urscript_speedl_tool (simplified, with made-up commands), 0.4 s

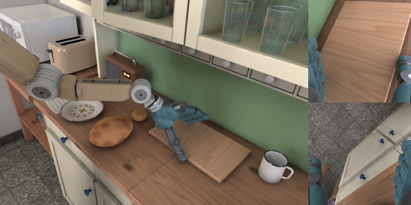R 79 570 142, 0 100 0, 0 0 100, 156, tips 0 -96 181, 43 93 184, 14 93 184, -14 93 184, -43 93 184. L 156 623 727, 71 70 -7, -38 30 -88, 156, tips 0 95 181, 43 -93 183, 14 -93 183, -14 -93 183, -43 -93 183. Camera 676, 2 55 84, 100 -3 0

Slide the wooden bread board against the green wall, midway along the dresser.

right: speedl(in_tool([0.000, 0.001, 0.000, 0.00, 0.00, 0.00]), a=5)
right: rq_move(0)
right: set_thumb([0.000, 0.000, 0.000])
right: set_index([0.000, 0.000, 0.000])
right: set_middle([0.000, 0.000, 0.000])
right: set_ring([0.000, 0.000, 0.000])
right: set_little([0.000, 0.000, 0.000])
left: speedl(in_tool([-0.009, -0.095, 0.032, 0.00, 0.00, 0.00]), a=5)
left: rq_move(0)
left: set_thumb([0.000, 0.003, -0.001])
left: set_index([0.000, 0.000, 0.000])
left: set_middle([0.000, 0.000, 0.000])
left: set_ring([0.000, 0.000, 0.000])
left: set_little([0.000, 0.000, 0.000])
